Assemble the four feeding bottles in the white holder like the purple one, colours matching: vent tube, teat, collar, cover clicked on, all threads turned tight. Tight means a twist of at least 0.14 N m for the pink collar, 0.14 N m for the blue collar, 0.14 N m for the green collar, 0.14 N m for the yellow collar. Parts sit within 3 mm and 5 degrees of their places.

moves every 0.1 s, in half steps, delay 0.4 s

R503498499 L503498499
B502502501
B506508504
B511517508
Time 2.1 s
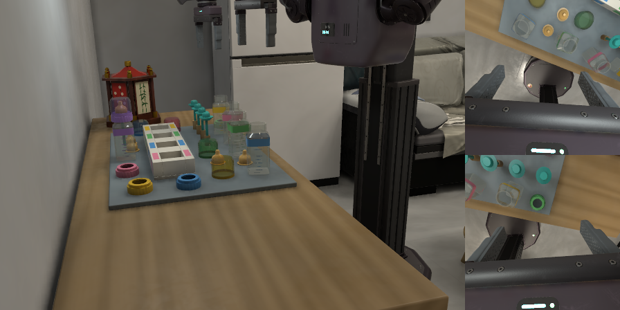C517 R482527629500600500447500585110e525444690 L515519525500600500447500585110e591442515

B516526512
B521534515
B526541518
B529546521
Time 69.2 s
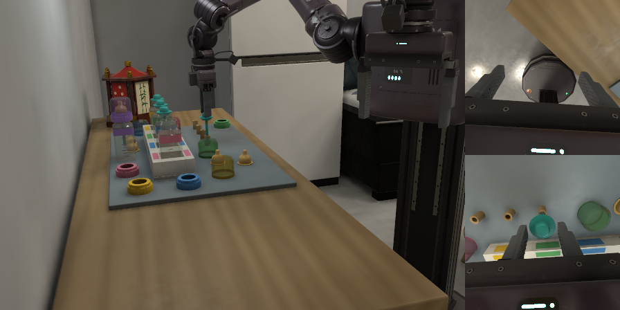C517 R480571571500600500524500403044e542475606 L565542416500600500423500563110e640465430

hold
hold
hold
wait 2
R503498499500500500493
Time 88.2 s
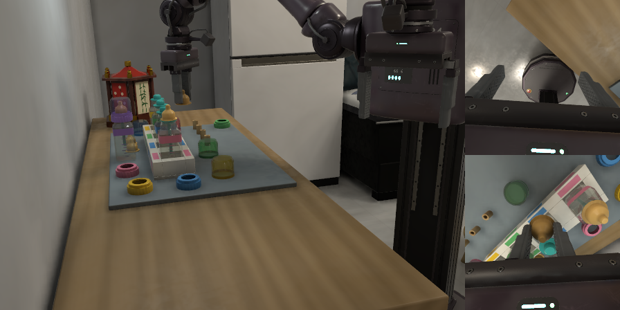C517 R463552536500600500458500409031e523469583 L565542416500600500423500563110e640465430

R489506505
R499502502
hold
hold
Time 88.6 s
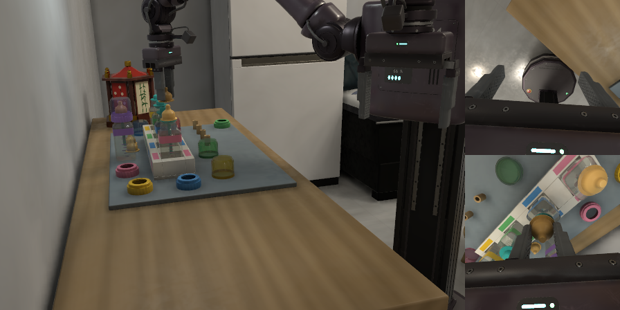C517 R455553538500600500458500409031e520469578 L565542416500600500423500563110e640465430

hold
R504506501
R506516499
R504522501
R503522499
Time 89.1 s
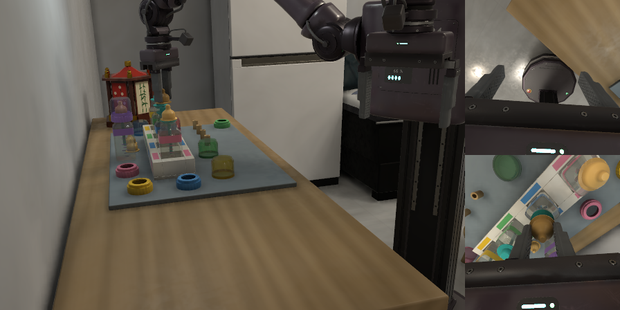C517 R455553538500600500458500409031e520469578 L565542416500600500423500563110e640465430

R503516499
R503508499
R503502502
hold
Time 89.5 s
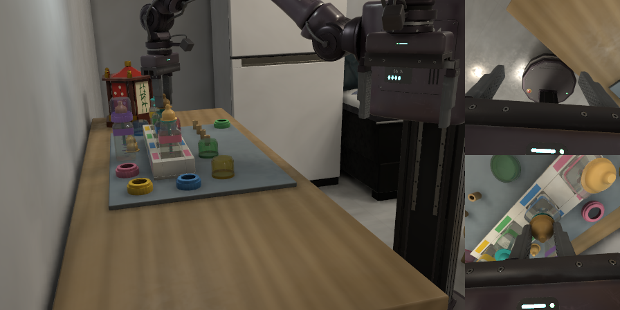C517 R455558538500600500458500409031e518471579 L565542416500600500423500563110e640465430

hold
hold
R503500499500500500523
hold
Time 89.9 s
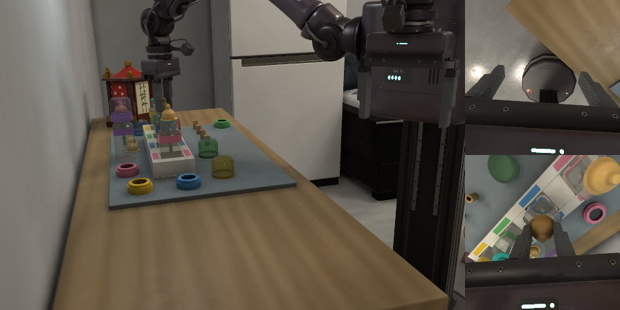C517 R455559538500600500458500409031e518472579 L565542416500600500423500563110e640465430

hold
hold
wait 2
R504482501
R503454502
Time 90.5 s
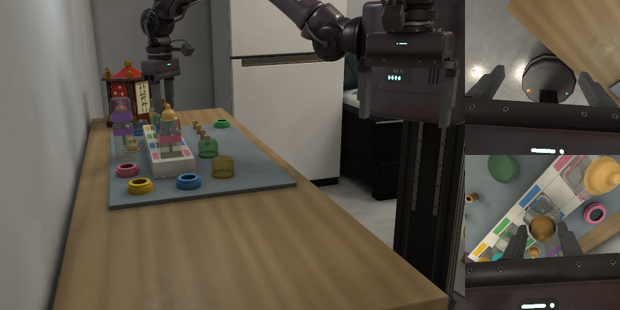C517 R455560538500600500458500409054e518472579 L565542416500600500423500563110e640465430

R499444504500498500500
R495456511500494500500
R482476527500488500500
R468490541500482500500
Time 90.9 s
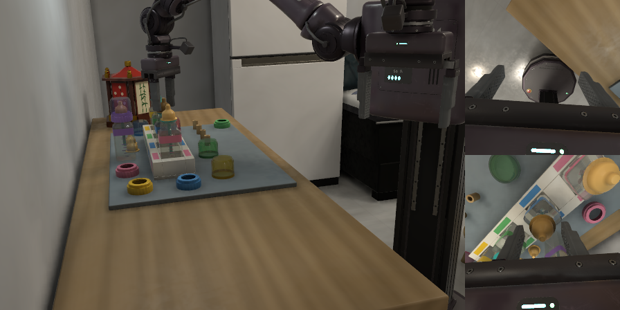C517 R455553538500600500458500409054e519470578 L565542416500600500423500563110e640465430

R459500554502476501500
R456508559502474501500
R454516561500472500500
R453526563500472500500
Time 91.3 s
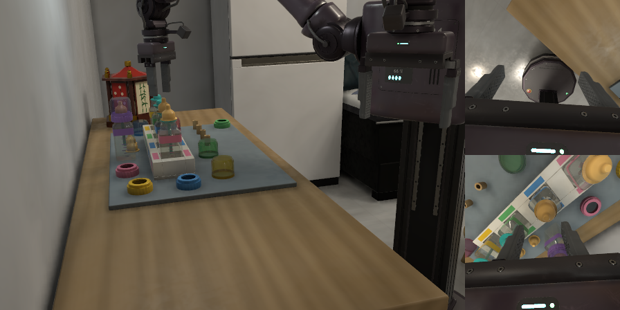C517 R451549543500600500466500406054e520467575 L565542416500600500423500563110e640465430

R452538564499472502500
R452550564501472503500
R453558563502472501500
R452566561500472500500
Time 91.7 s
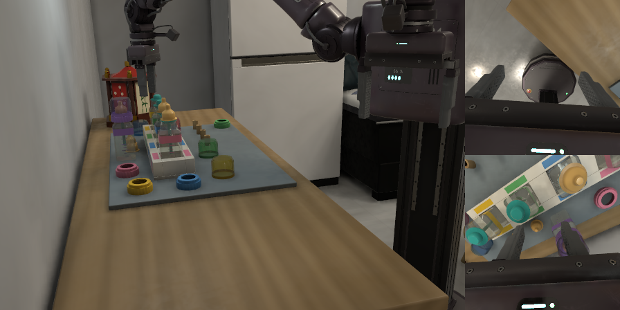C517 R440553556501600500487500401054e516470571 L565542416500600500423500563110e640465430

R454568558499474502500
R458564556501476503500
R467556545501480503500
R479548532499486502500
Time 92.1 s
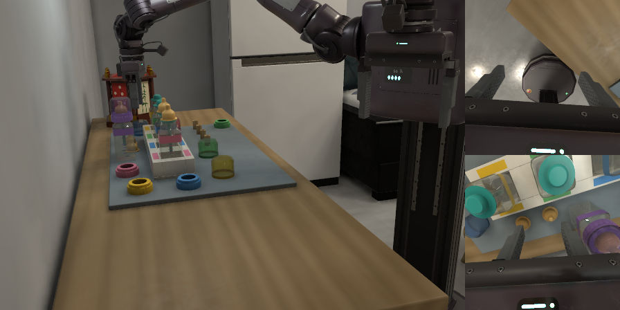C517 R428566570501600500509500400054e508480569 L565542416500600500423500563110e640465430

R490532515499492502500
R498512506
hold
hold
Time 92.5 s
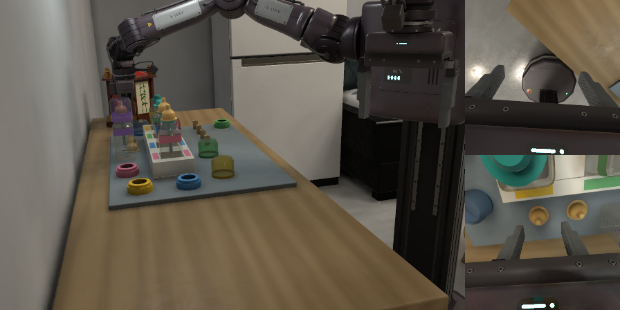C517 R420579580501600500524500403054e501492568 L565542416500600500423500563110e640465430

hold
hold
hold
R504498498
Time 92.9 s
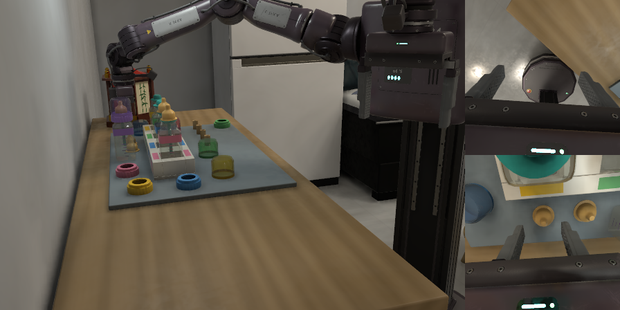C517 R420581581500600500525500403054e501494568 L565542416500600500423500563110e640465430

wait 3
R506514499
R507532500
R507542500
R504540501
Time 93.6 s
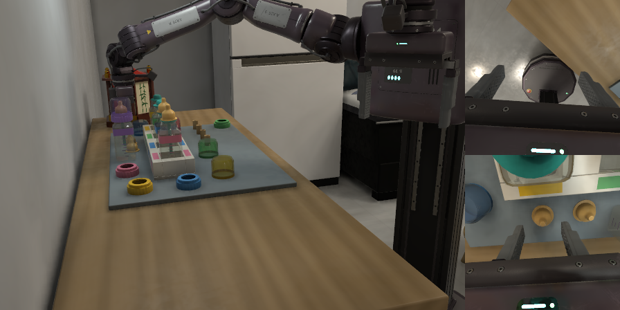C517 R420581581500600500525500403054e501494568 L565542416500600500423500563110e640465430

R504530501
R504518501
R503508499
R503500499
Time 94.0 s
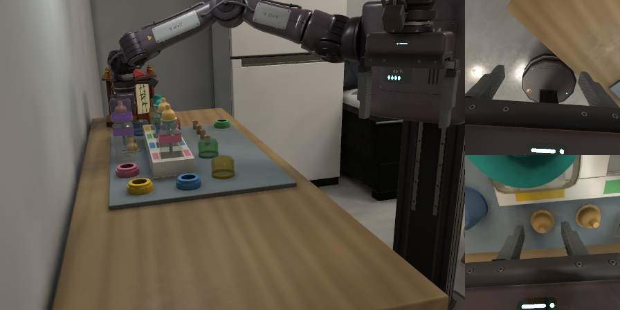C517 R420589581500600500525500403054e500498569 L565542416500600500423500563110e640465430

hold
hold
hold
hold
